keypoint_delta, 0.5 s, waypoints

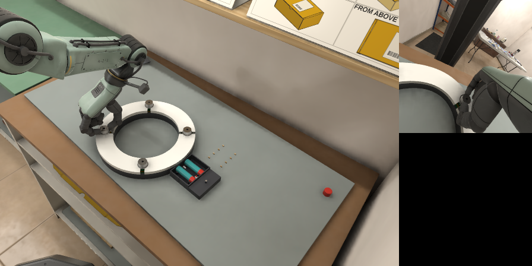R -256 701 670, 0 100 0, -84 0 -54, 11, tips 22 34 129, 24 75 130, 8 53 89, -14 48 79. Base. Camera 1510, 4 72 69, 100 -5 0

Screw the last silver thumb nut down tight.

R502500501494501484506501516t500507498i500495498m500500492r500500494 B500500500
